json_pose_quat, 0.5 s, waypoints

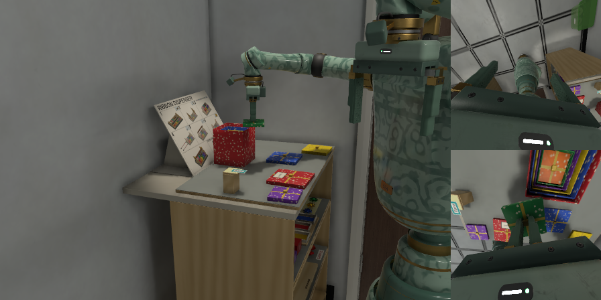R 435 -461 210, 0 0 -100, -20 -98 0, 12. L 379 379 368, 1 0 -100, 50 -86 0, 110. Base. Camera 700 948 502, -11 -95 -28, -99 12 -3
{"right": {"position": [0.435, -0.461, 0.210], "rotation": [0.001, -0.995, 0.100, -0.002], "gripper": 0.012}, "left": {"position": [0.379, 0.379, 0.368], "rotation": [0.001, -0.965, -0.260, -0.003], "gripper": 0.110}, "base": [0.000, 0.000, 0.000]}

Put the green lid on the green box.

{"right": {"position": [0.488, -0.556, 0.213], "rotation": [0.000, -0.964, 0.265, -0.002], "gripper": 0.000}}
